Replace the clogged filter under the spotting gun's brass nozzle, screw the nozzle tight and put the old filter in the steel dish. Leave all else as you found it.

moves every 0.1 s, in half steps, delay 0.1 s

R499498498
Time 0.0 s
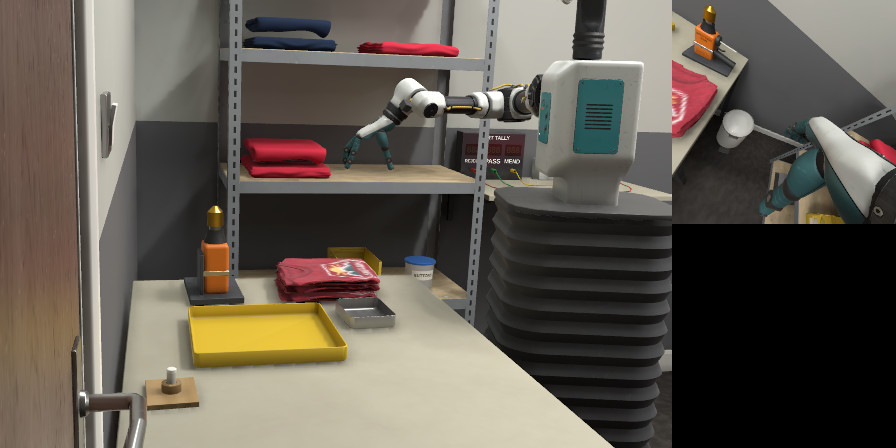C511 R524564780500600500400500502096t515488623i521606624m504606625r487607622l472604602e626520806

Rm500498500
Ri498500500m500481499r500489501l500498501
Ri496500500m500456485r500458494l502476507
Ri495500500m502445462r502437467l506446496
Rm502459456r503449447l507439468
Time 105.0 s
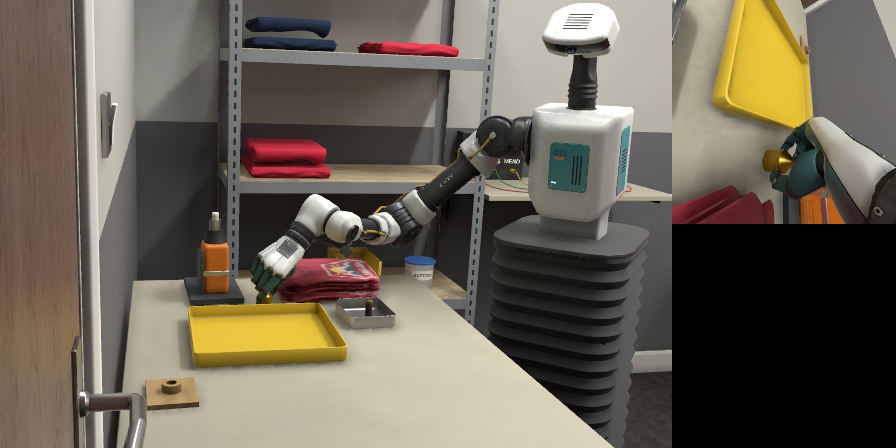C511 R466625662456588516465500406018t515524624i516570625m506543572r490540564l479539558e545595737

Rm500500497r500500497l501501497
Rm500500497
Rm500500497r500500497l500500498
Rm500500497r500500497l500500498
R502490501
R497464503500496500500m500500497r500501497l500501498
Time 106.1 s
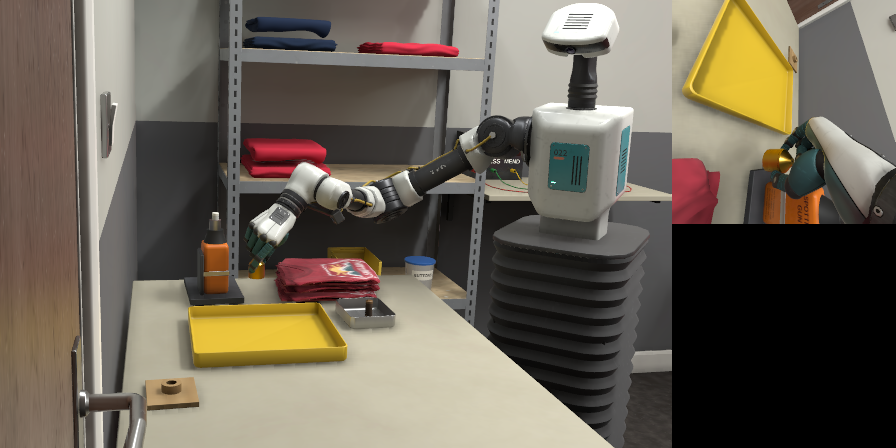C511 R459602666454588512476500403017t515524624i515570625m506544563r490542557l478541551e533576745

R459400528500484500500m500501500r500501499l500501499
R456400529498482499500
R454402531498484499500
R450406531500484500500
R447422533500484500500
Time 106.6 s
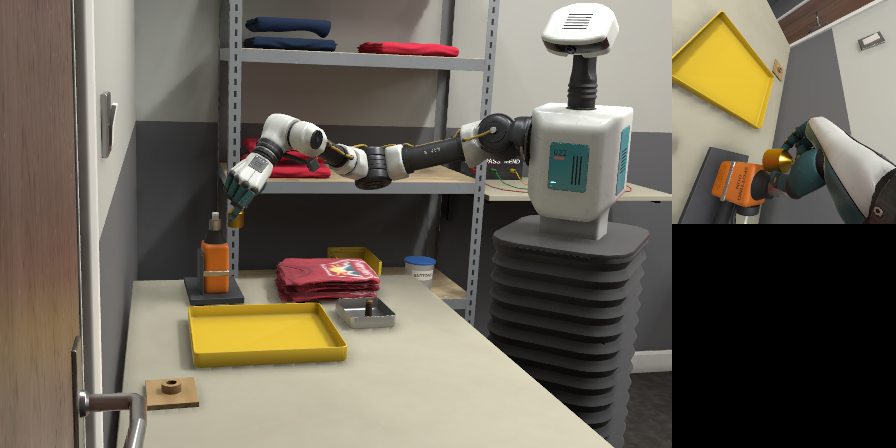C511 R445576674453588504491500400018t515524624i515570625m506545563r490542556l478542551e525561743

R449440533500486500500
R464480525502490501500
R482518513501492502500
R496526507501494502500
hold
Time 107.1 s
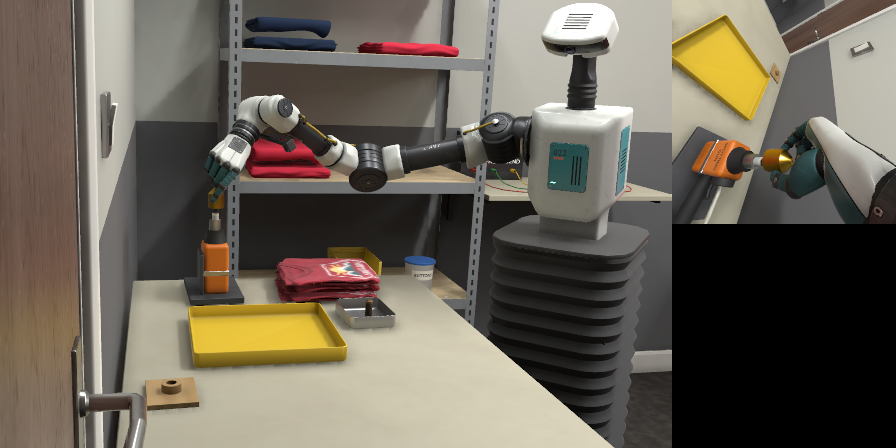C511 R436573678453589500501500400018t515524624i515570625m506545563r490542556l478542551e523559733

hold
hold
hold
hold
R504496501
R503500503498500499500
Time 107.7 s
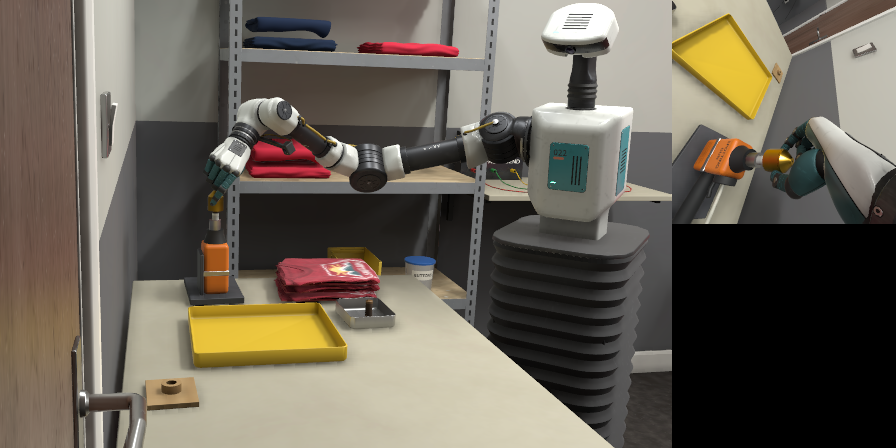C511 R436574679453588500502500400018t515524624i515570625m506545563r490542556l478542551e523560733

R503502503
R503502503
R503502503
R503502503501500498500
R504502501
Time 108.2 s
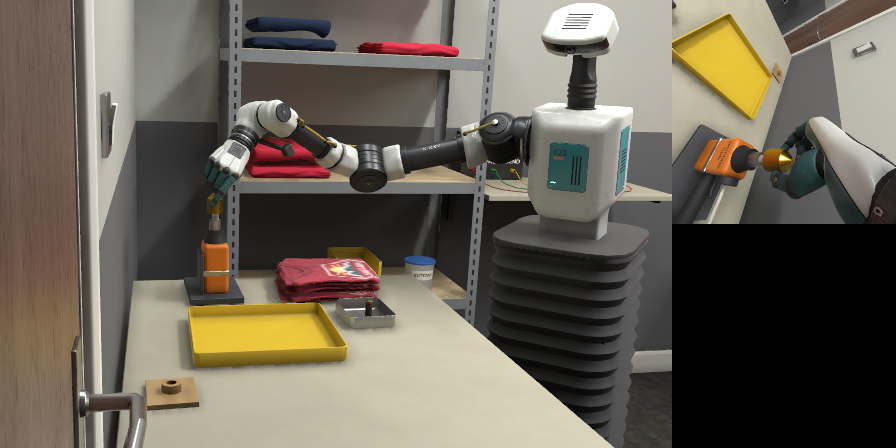C511 R436575679453589499502500400018t515524624i515570625m506545563r490542556l478542551e523560734

R504504501
R504504501
R504504501
R506504502
R506504502
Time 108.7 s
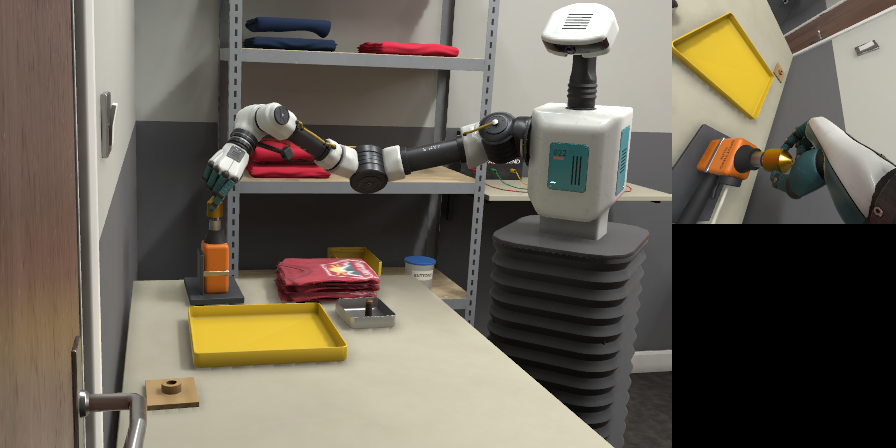C511 R436578679454589499502500400018t515524624i515570625m506545563r490542556l478542551e523560734

R504502501498496501500
R504502501498486499500
R503500505500478500500
R505500504500472500500
R505500504500472500500
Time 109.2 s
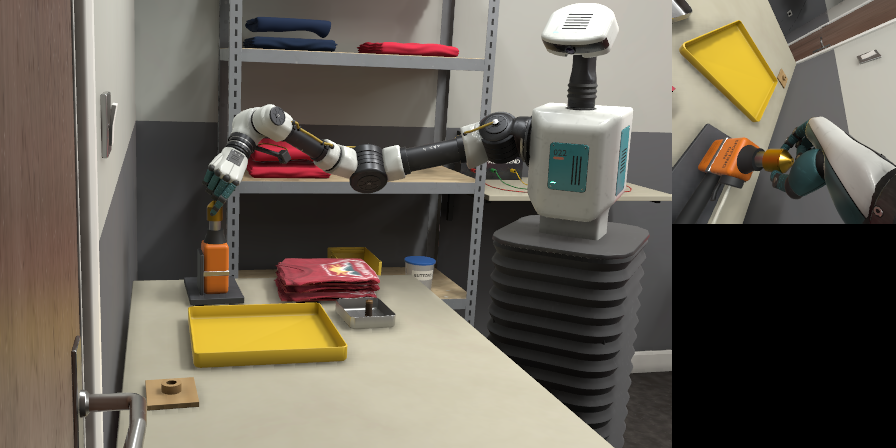C511 R435580679455589493514499401018t515525624i515570625m506545563r490542556l478542551e523559731

R505500504500476500500
R505500504500480500500
R506500502500482500500
R506500502500488500500
R506498502502494501500
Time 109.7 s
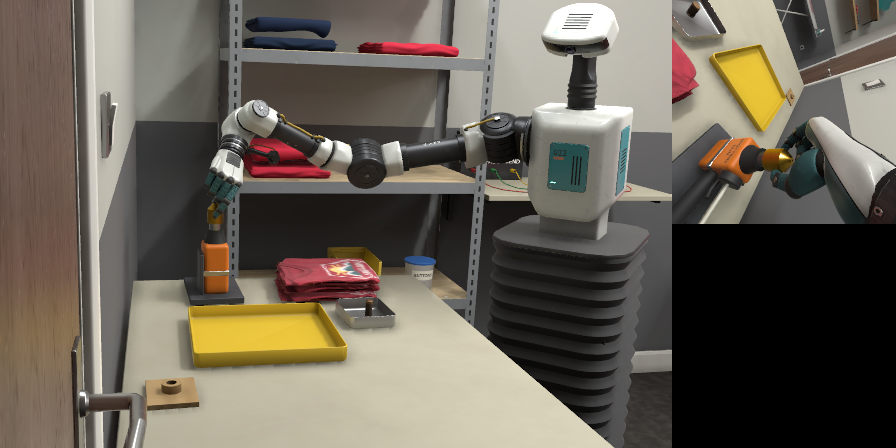C511 R436581679458589483534499406017t515525624i516570625m506545563r490542556l478542551e521554723

hold
R504498501500500500500
hold
hold
R504498501500520500500
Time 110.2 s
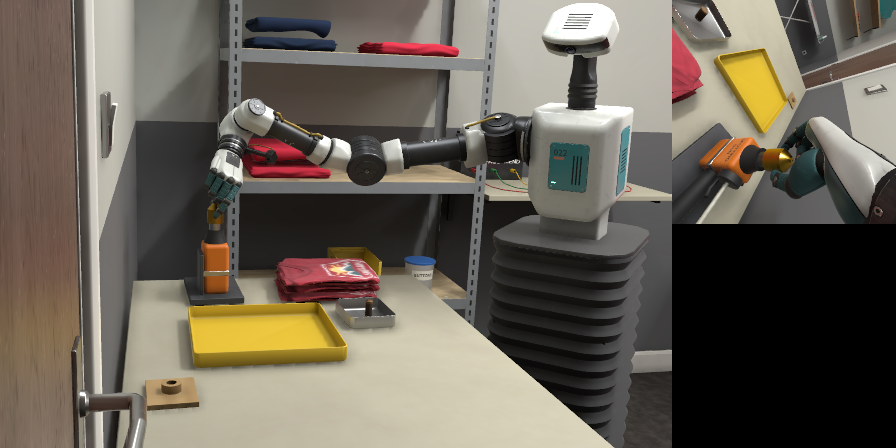C511 R436581679458589483536499407017t515525624i515570625m506545563r490542556l478542551e521554722

R504498499500538500500
R506498500499544502500
R506498500499548502500
R505498497500556500500
R504498495500566500500t503514497i502484496r500501500
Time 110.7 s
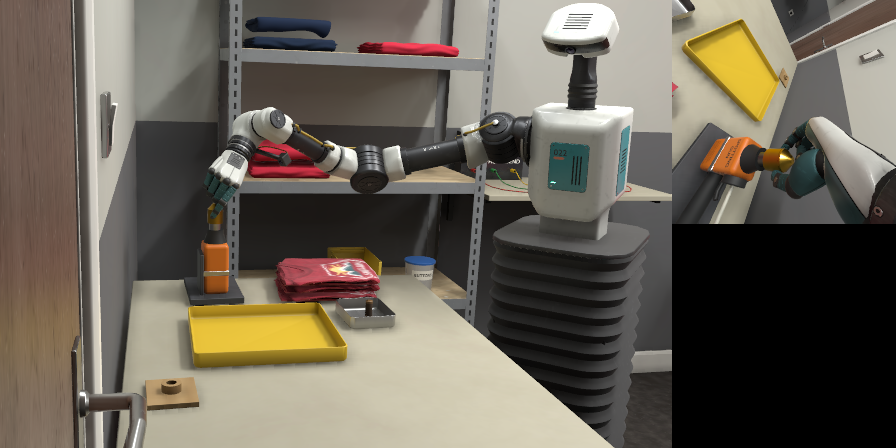C511 R436581679454589500499500400017t514525624i515570625m506545563r490542556l478542551e524562736

R504498495500576500500
R502498494500582500500
R500498494499584502500
R499498496499588502500
R499498496502588501500
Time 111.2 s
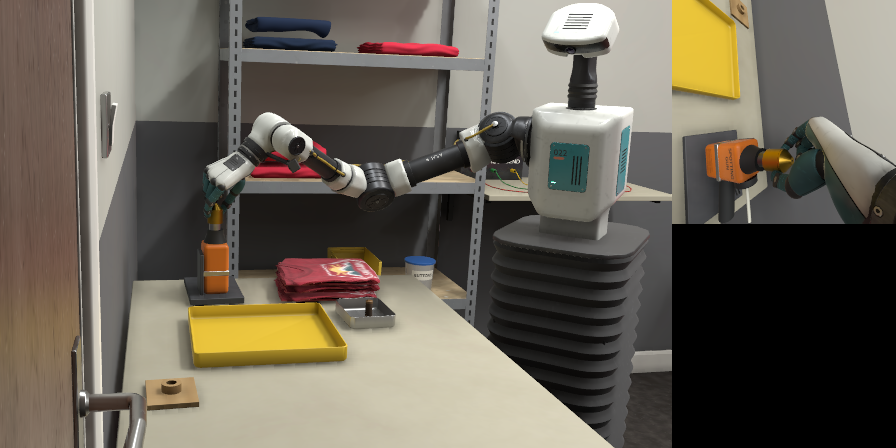C511 R436581679466589530432499426017t515525624i516569625m506545563r490543556l478542551e528573718

R499498498502586501500
R499498498502580501500
R501498498502564501500t503516496i501487497
R501498498502550501500
R500498500502546501500
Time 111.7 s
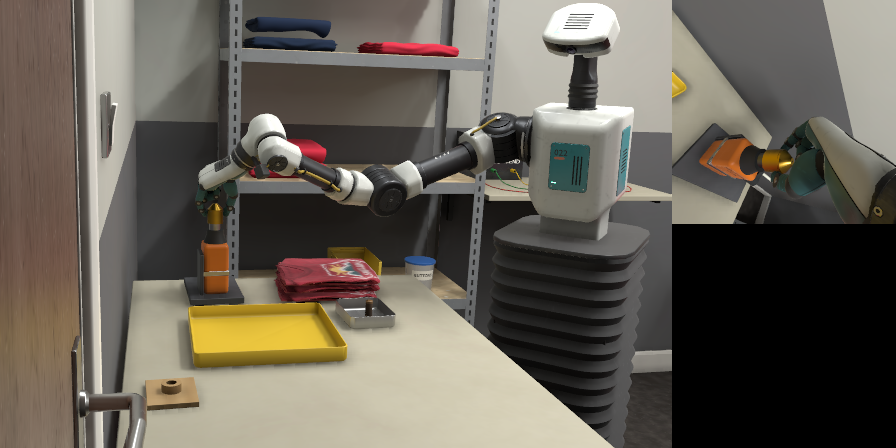C511 R435581679494589545401500487018t514524624i515568625m506545563r490543556l478542551e530563691

R502498499501538502500
R504498499501520502500
hold
R504496499
hold
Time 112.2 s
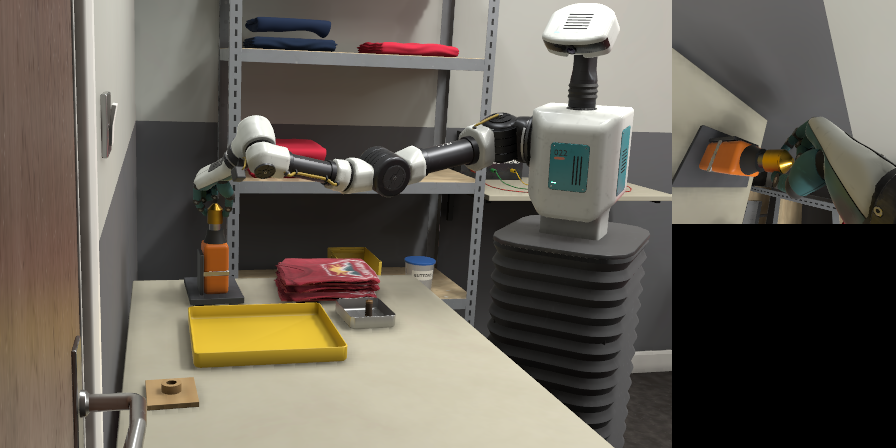C511 R436581679504589546400499509018t514524624i515569625m506545563r490543556l478542551e530555686

hold
R502496499500498500500t503510498i501492498
R501494498500494500500t500502500i500499500
R502494499502478499500t500499500i500502500
R504494499504462499500t500497500i500504500
R508496500506448502500t500497500i500505500
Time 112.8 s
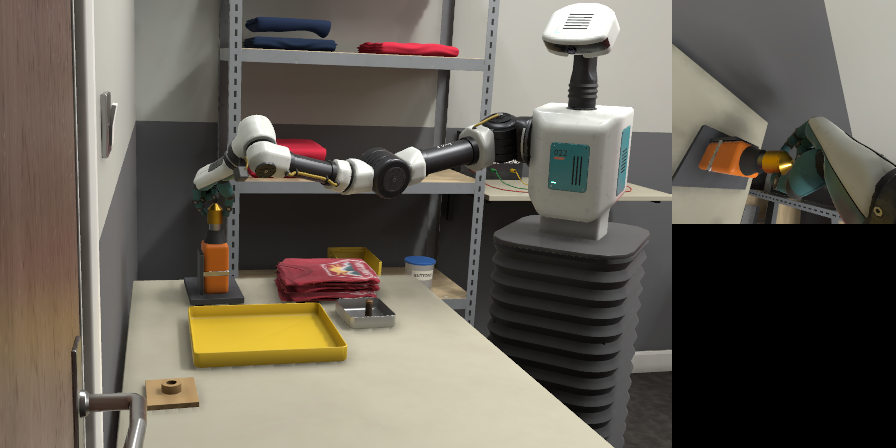C511 R435581678501588547400500502021t513521625i515569625m506545563r490543556l478542551e530557687

R510496503508438502500
R512496503508434502500i500502500
R511494505507426504500t501499500i500501500m500499505r500498503l500498504
R511496505507418506500m500500506r500499503l500499503
R509496505505414505500i500501501m500500506r500498507l501498506
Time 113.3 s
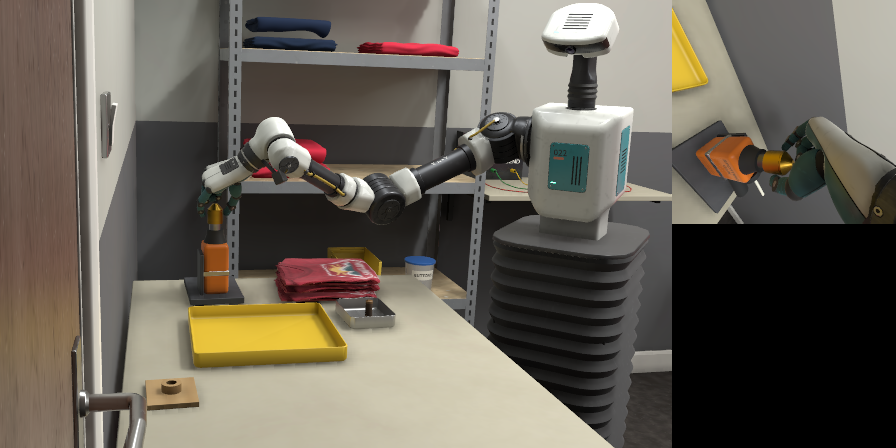C511 R436581678471585545415500447026t514519624i515574625m506545564r490543557l478542551e530575707

R509494507500418500500m500500506r500500504
R509494507499422498500m500499505r500500504l500500503
R509494505497426495500r500500502l500500502
R507492506496436491500r500500502l500500502
R502492507497444489500m500500501
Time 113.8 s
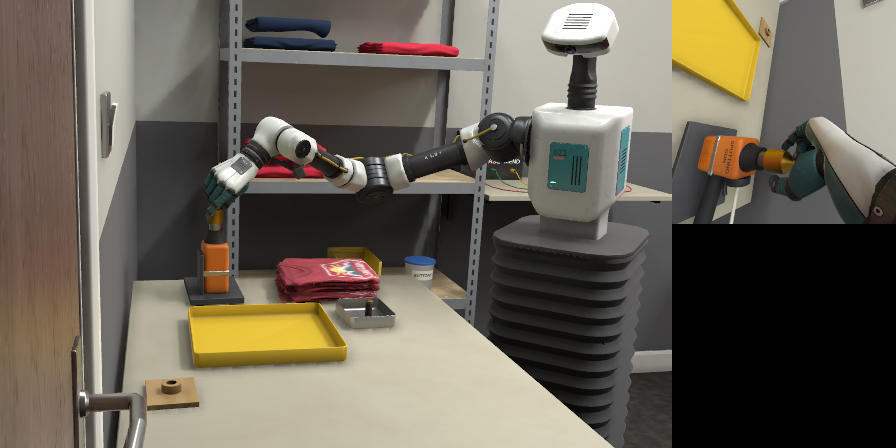C511 R436581679447584512480501402026t514518624i515576626m506544573r490541564l478540558e526564741

R500492506499446489500r500499501
R501494502499450489500r500499501
R504494499498470493500
R507496498499490498500t501500500
Rr500500501
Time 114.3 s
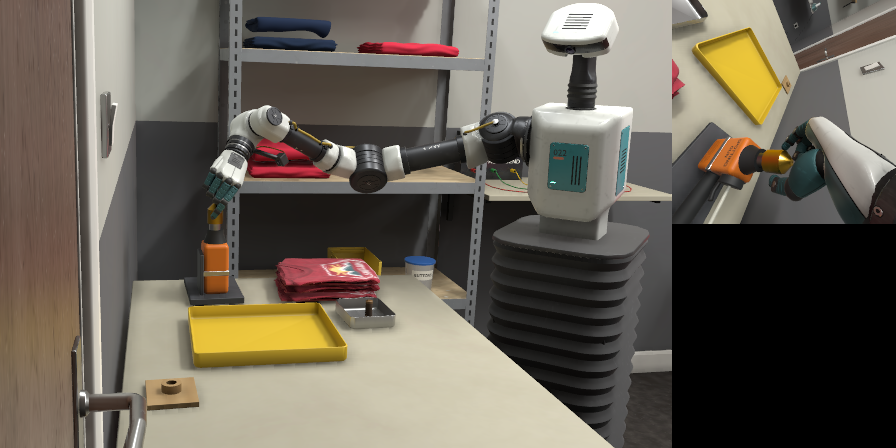C511 R436581678454588491519499402026t514518624i515576626m506544574r490540565l478540559e523560732

R505494504
hold
Rt500501500i500497500
Rt500505500i500493500
Ri500493500
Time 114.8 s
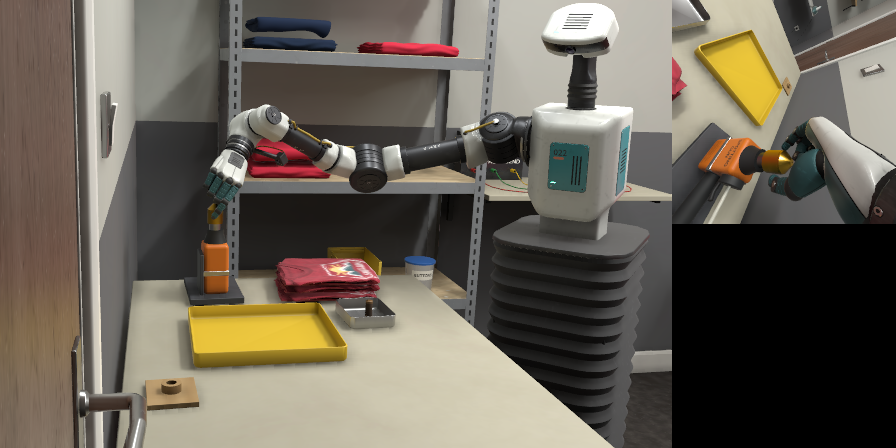C511 R436581679454588491519500402025t515519624i515574626m506544574r490540566l478540559e523560732

Rt500505500i500493500
Rt500501500i500497499
Rt500507499i501491498m500500499r500500499
Rt501513497i502485496m500500497r500500497l501500498
Rt501518496i503482495
Rm500500497r500500497l501500497
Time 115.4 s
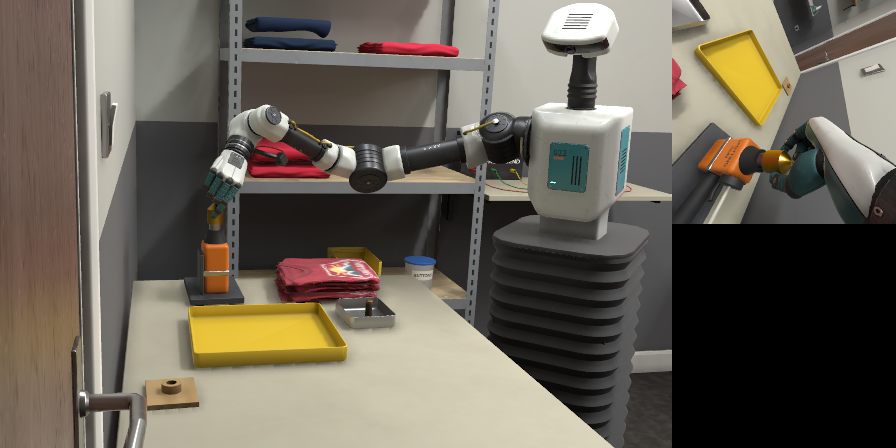C511 R436581679454588491519500402017t515523624i515567625m506544572r490540564l479540557e523560732

R504496501501520498500t501518496i502482495m500500497r500500497
R504496499502552494500i502482495m500500497r500500497l500500498
R503494497501574490500m500500497r500500497l500500498
R501494496496584484500
R497494497491588479500t502516496m500500497r500500497l500501498
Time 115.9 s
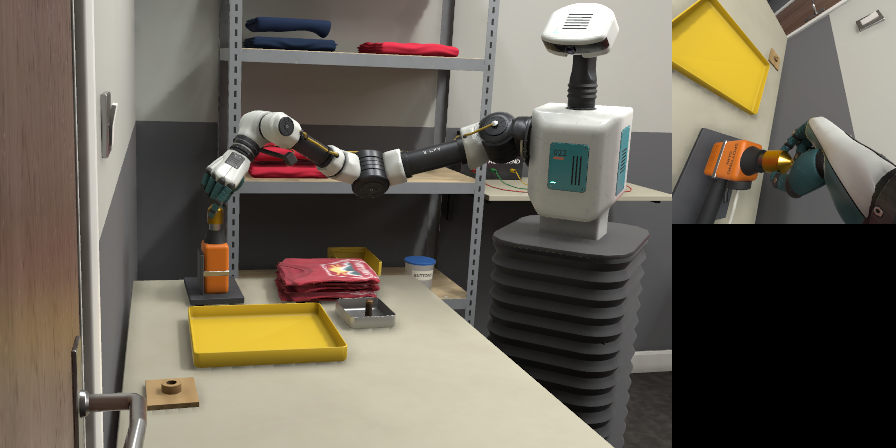C511 R436581679463592512470500405017t514524625i515568626m507544567r490540560l479540554e524565731

R496494499486588475500
R498494501480588476500t502515496i502483495m500500497r500501498l500501498
R497494503473586478500i502484495l500501498
R498494508469586479500i503484496m500501498r499501499
R502496509465584484500t503517496i503484495r499501499
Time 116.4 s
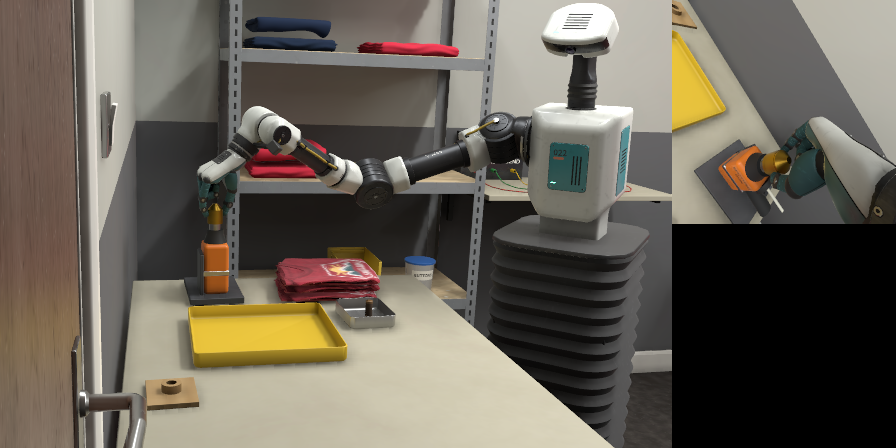C511 R435581679496600507409499458018t514523624i515567625m507544564r490541557l478541551e525567717

R504496509463582490500t503518496i503483495
R506496508461584497500i502482495r500501499
R508498508462584502500r500501499
R509498507462584508500
R512498503468586512500r500501499
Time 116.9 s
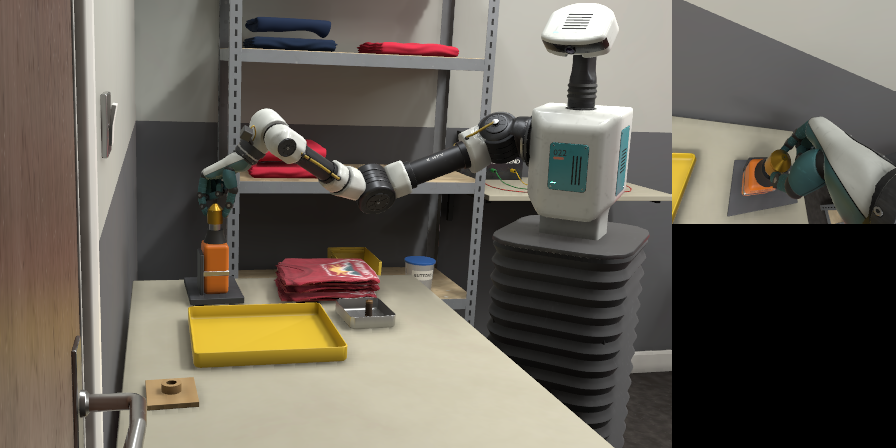C511 R435581680490596475406499535018t514523624i515567626m507545563r490542556l478542551e527572720

R512498501475590514500
R511498499481590515500
R509498496488592513500t503516496i503484495
R508498494495580509500i502485496
R506496493498546506500
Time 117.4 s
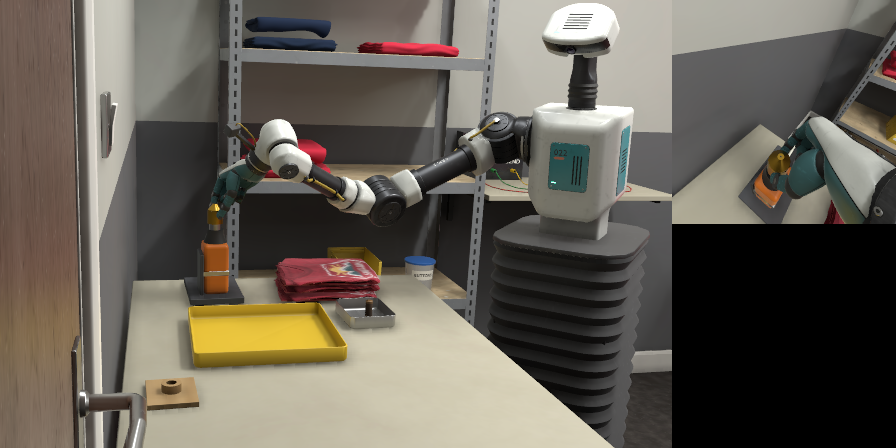C511 R436581680459589480456501590018t514522624i515567626m507545563r490543556l478542551e531575705

R505496497499514502500t504518495i502484495
R504496501500502500500i503482495
R502496501t504518496
hold
hold
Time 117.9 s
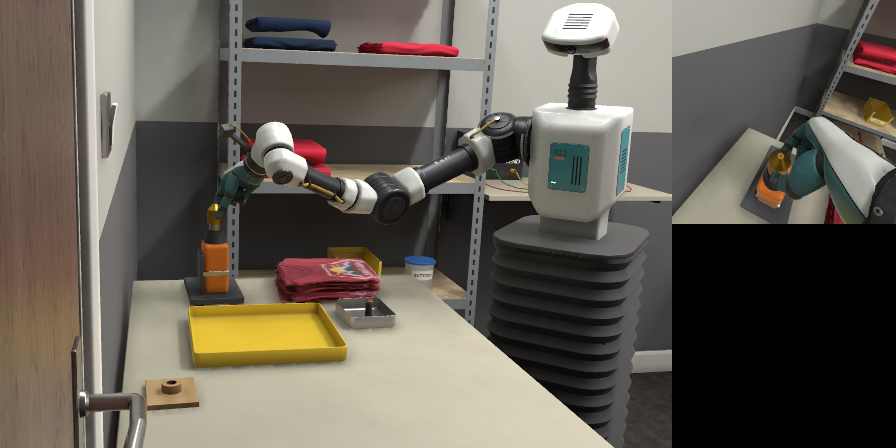C511 R436581680456588485468500595018t514523624i515567626m507545563r490543556l478542551e532572696

R502496501500498500500t503512498i502488497
R502496501500492500500t500503499i500497499
R499496502501476498500t500498500i500501500
R499496504501456496500t500496500i500503500
R498496506505432491500t500493500i500508500m500500501r500500501l500500501
R496494505512414487500t500494500i500508500m500499505r500498504l500500503
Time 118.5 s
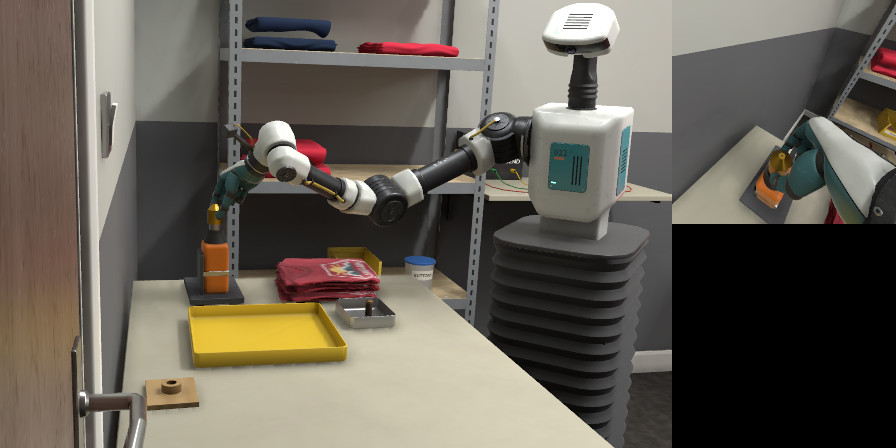C511 R436581680463590476445500584022t515520624i515570626m507545563r490543556l478542551e530576709

R495492503519408485500t500498500i500505500m500498507r500499504l500499503
R496492499525408484500m500499507r500498506l501498506
R497492495532412488500t500502500i500499500m500500506l500499503
R498492493536414491500r500500504l500500503
R500494492538414498500m500500503r500500502l500500502
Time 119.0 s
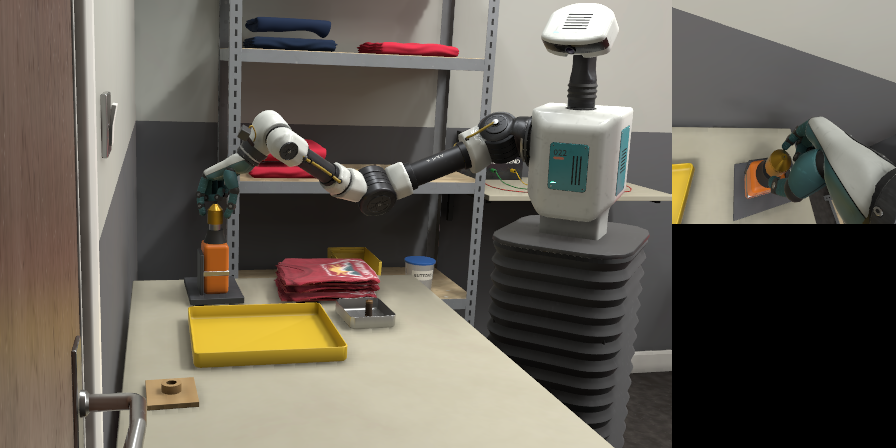C511 R435581680494598479402499522028t515517624i515577626m507543571r490540562l478540557e526571719

R504496493540412505500r500500502
R508496494540414513500r500500502
R508496494536412521500r500500502
R511498499532412526500l501499501
R510496501525410528500
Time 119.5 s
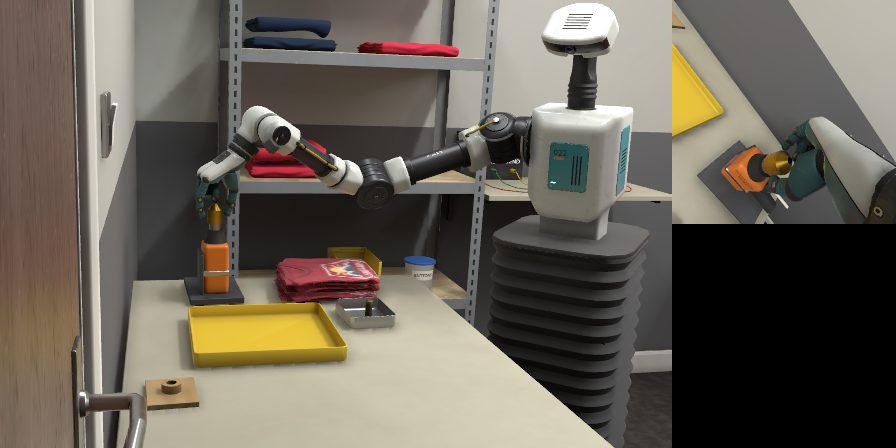C511 R436581678490599513418500442027t515518624i515576626m507543574r490541566l478540559e525567718

R512496503518410526500
R511498505512410524500
R509498507505412520500
R506496508501418513500
R504494507498436508500
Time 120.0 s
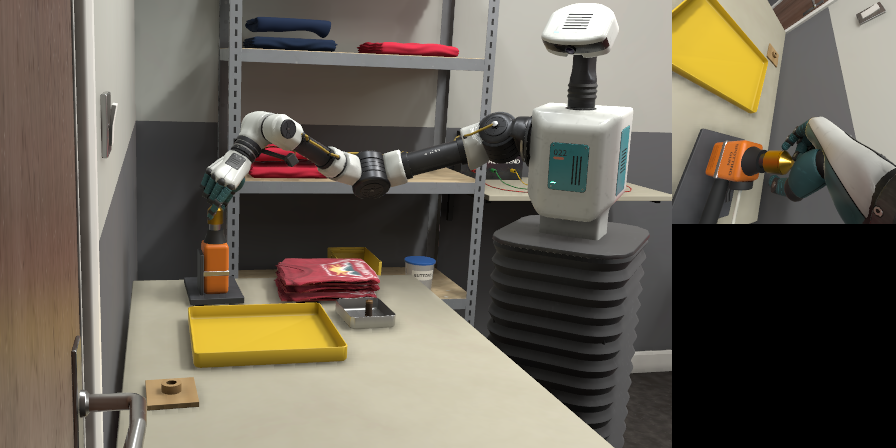C511 R436581679456590505490501401027t515518624i515576626m507543574r490540566l479539560e524563734

R506496502497468503500
R506496502500492500500
hold
hold
Rt500510500i500494500
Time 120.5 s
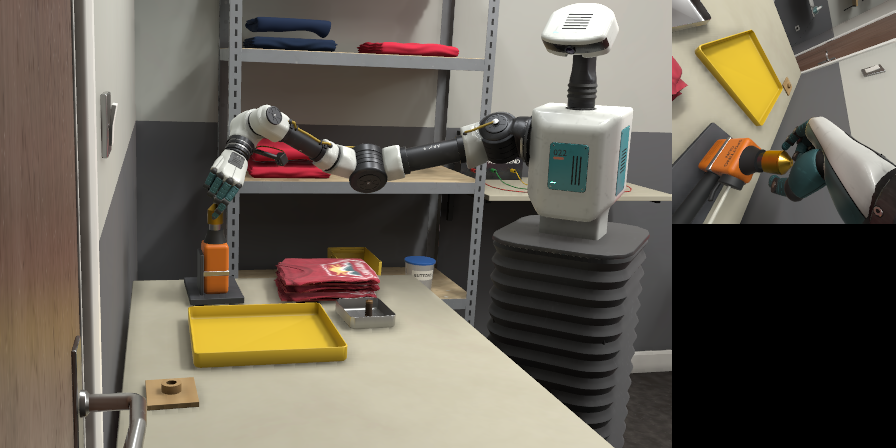C511 R436581679454588491519500402027t515518624i515576626m507543574r490540566l479539560e523560732

hold
Rt500504500i500493500
Ri501497500
Rt501507498i501492498m500500499r500500499l500500499
Rt502514496i502486496m500500497r500500497l500500497
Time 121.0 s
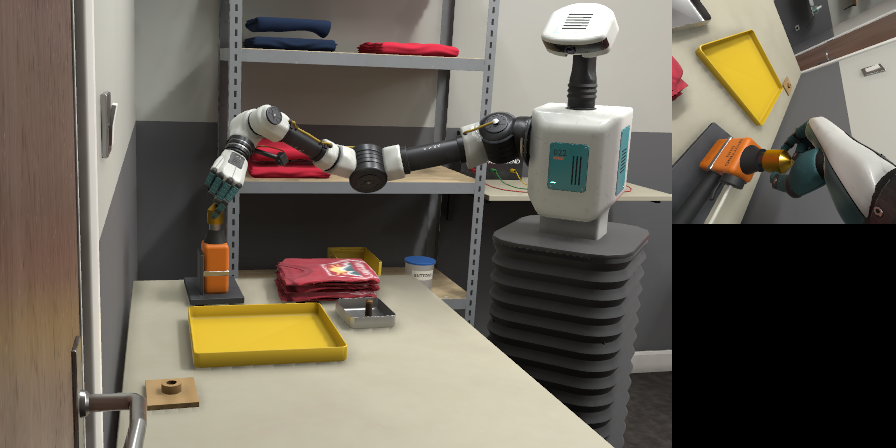C511 R436581679454588491519500402019t514522625i515571626m507543574r490540566l479539559e523560732

Rt502519495i502483495l501500497
Ri502485496m500500497r500500497
R504496499501514498500i502484496m500500497r500500497l501501497
R505496497499546496500m500500497r500500497
R504494495498570491500m500500497r500500497l500500498
